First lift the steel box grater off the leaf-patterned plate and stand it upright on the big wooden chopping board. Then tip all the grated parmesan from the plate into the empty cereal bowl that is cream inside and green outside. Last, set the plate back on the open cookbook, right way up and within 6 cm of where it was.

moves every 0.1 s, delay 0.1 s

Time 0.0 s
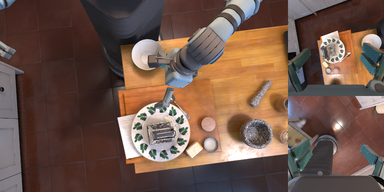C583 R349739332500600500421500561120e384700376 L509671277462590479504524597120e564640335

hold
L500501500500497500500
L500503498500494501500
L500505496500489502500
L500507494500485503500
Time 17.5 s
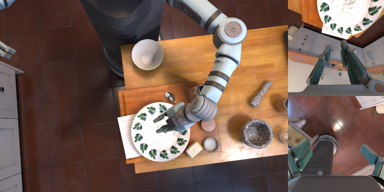C583 R349739331500600500421500561120e384700376 L513722248448582478551510414025e565675317

Re500500500 L480495480491497518500e500513500
L482496480491496518500e499519500
L482497480490496518500
L481497480490495518500
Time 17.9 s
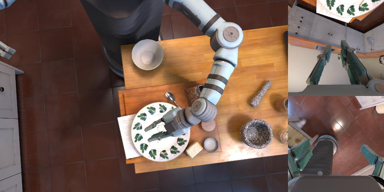C583 R349739332500600500421500561120e384700376 L505721240431564466552511415025e565682317

L481497480491494518500
L482497481491494518500
L482497482492494517500
L482497483492494518500
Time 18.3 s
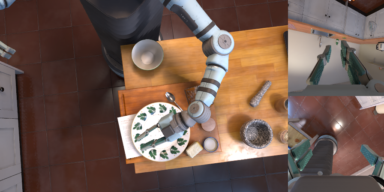C583 R349739331500600500421500561120e384700376 L498720233421540454554514417025e562696316

L482497485492493518500
L483497486493493518500
L484497488494492518500
L485498490495492518500
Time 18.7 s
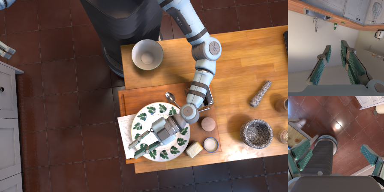C583 R349739331500600500421500561120e384700376 L491718226418515445557519420025e556709316

L487499492495493518500
L489500495496493518500
L493500497497493518500
L496500499497493519500
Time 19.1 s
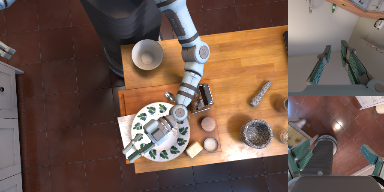C583 R349739331500600500421500561120e384700376 L486718223425487435559531425025e547722318

L499499499497492518500
L500500499497491518500
L499500500497490518500
L499500500497490517500
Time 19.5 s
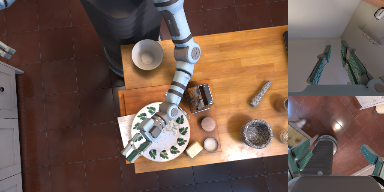C583 R349739331500600500421500561120e384700376 L486718223437469429558541430025e542728320

L498500500499489516500
L498502500500488516500
L497504501501487516500
L497505501501487515500
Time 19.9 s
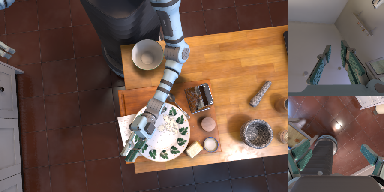C583 R349739331500600500421500561120e384700376 L485718222457455421558553438025e533736323

L496506502502487515500
L496508504503487515500
L497510506504487514500
L498511508504487514500
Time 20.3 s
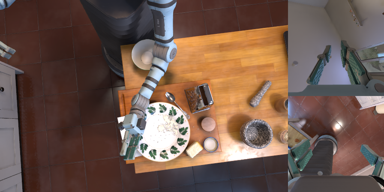C583 R349739331500600500421500561120e384700376 L483722224486451414555569452025e518742327

L498513510504486514500
L498515512504486514500
L498517514505485513500
L498517517505485512500
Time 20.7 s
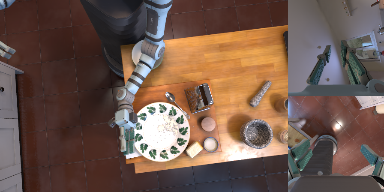C583 R349739331500600500421500561120e384700376 L482727228509455411549580465025e509744330

L498517520505485512500
L498517523505485512500
L498518526505485511500
L498518529506484511500
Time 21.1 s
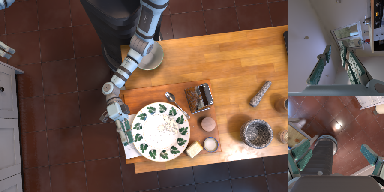C583 R349739331500600500421500561120e384700376 L481736238538467413539590483025e494746336

L498519530506484511500
L499520530506484511500
L501521531507484511500
L503522530507485511500
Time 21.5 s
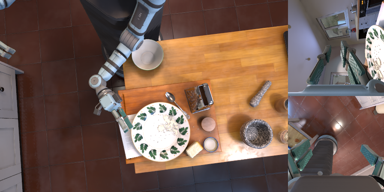C583 R349739332500600500421500561120e384700376 L480743249557481420528596497025e486745340

L505524530507485511500
L508525530507484511500
L511526529507484511500
L513527528506484511500
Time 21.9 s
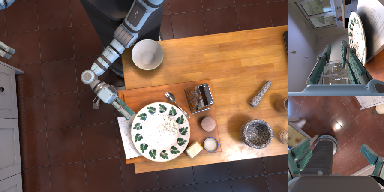C583 R349739332500600500421500561120e384700376 L482754261574499433512599512025e480743343

L516527525505484511500
L518526523504484511500
L518521517503487509500
L515516512502490506500
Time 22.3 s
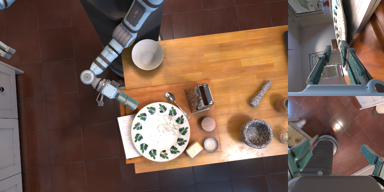C583 R349739332500600500421500561120e384700376 L488766272586517451492598520025e479743343

L511509507501493504500
L505503503
hold
L500500500
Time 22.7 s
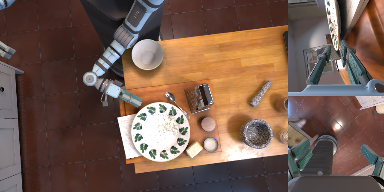C583 R349739331500600500421500561120e384700376 L491768274588520457488597520025e480743342

hold
L503501498
L508502496
L513504493
L515504492
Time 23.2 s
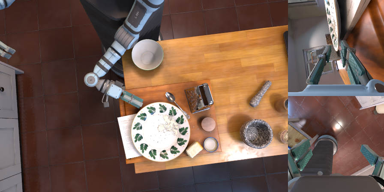C583 R349739332500600500421500561120e384700376 L493769273588520457488597520025e481743342

L514504492
L513503493
L512502493
L511501493
